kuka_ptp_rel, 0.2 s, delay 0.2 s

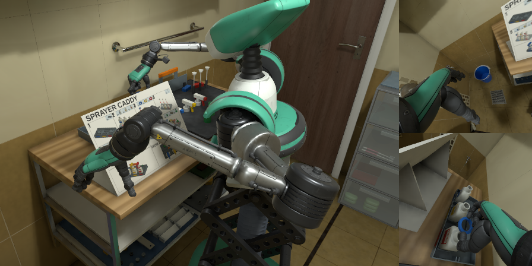R joints 99 64 -93 85 116 -61 -44, 556 -284 161, -2 0 -100, 53 85 -1, 23, tips 16 21 107, 17 72 108, 6 44 64, -10 41 58, -22 41 52. L joints 90 131 -62 133 105 -66 7, 302 438 282, -1 0 -100, -100 0 1, 96, tips 15 12 123, 21 -106 124, 4 -106 125, -12 -107 122, -28 -104 102. Torso joints 242. Base. Camera -43 959 797, 21 -83 -52, -96 -27 4

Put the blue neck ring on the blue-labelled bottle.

R: PTP_REL {A1 -0.93, A2 -7.52, A3 1.09, A4 -5.03, A5 -0.83, A6 -0.36, A7 0.15}
R: GRIP(7.6)
